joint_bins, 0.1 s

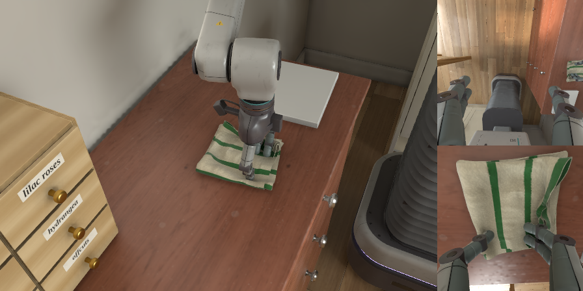R joints -45 105 47 95 -83 78 13, 533 -446 20, -4 0 -100, -100 -6 4, 49, tips 0 -36 145, 12 30 147, -12 30 147. L joints 154 6 -109 78 140 -92 154, 564 -35 358, 0 0 -100, 0 -100 0, 126, tips 0 75 145, 12 -74 147, -12 -74 147. Torso joints 152. Camera 1054 -233 634, -61 -35 -71, -45 89 -4

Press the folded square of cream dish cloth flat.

129 127 128 129 127 128 128 125 128 127 128 128 129 128 128 129 128 128 128 128 128 128 128 128 255 128 128 128 128 128 128 128 128 128 128
